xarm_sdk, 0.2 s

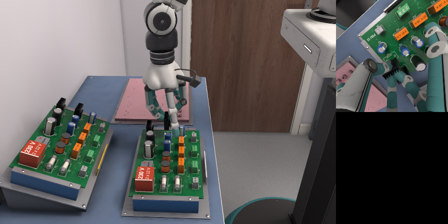R 501 142 92, -4 4 -100, 100 0 -4, 9, tips 0 -14 146, 90 -29 145, 7 10 146, -7 10 146, -100 -32 140. Base. Camera 454 846 516, 5 -86 -51, -100 -5 -1
arm.set_servo_cartesian([500.9, 142.2, 91.8, -177.6, -2.0, 89.9])
arm.set_gripper_position(51)
arm.move_thumb(0.0, -13.7, 145.9)
arm.move_index(90.5, -29.3, 145.0)
arm.move_middle(6.9, 10.0, 146.1)
arm.move_ring(-7.0, 10.1, 145.9)
arm.move_little(-99.7, -32.5, 140.2)
base.move(0.0, 0.0, 0.0)

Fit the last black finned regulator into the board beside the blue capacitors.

arm.set_servo_cartesian([501.1, 142.6, 74.5, -177.6, -2.3, 89.8])
arm.set_gripper_position(0)
arm.move_thumb(0.0, -1.0, 137.7)
arm.move_index(90.4, -29.1, 145.1)
arm.move_middle(1.7, -0.8, 139.2)
arm.move_ring(-1.8, 0.2, 139.8)
arm.move_little(-99.7, -32.5, 140.3)
base.move(-0.1, -0.2, 0.0)
